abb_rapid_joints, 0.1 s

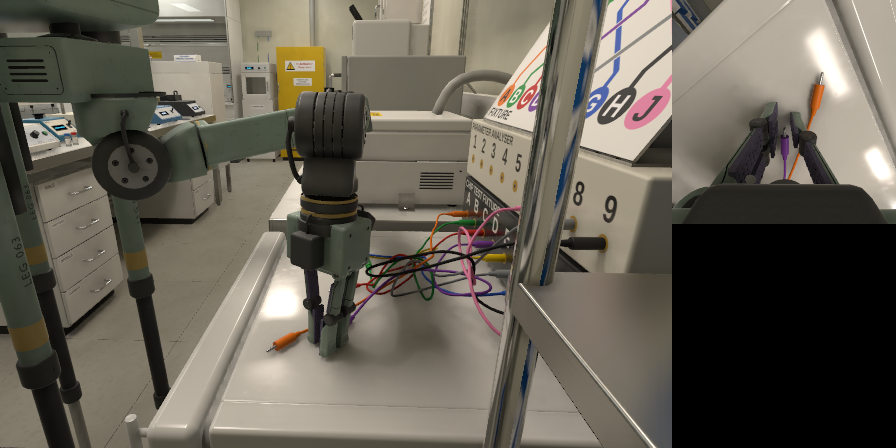R joints -36 98 81 123 -103 -90 31, 572 -190 19, -3 -5 -100, -87 50 0, 16. Torso joints 618. Base. Camera 638 -609 309, -12 94 -33, 99 13 0
MoveAbsJ [-35.7,97.8,81.4,123.4,-103.0,-90.2,31.1], vmax, fine, tool0;
g_MoveTo 16.0;
Set_torso [617.6];
Set_base [0.0,0.0,0.0];

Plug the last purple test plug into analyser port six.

MoveAbsJ [-37.5,97.3,81.3,123.1,-102.7,-90.7,33.1], vmax, fine, tool0;
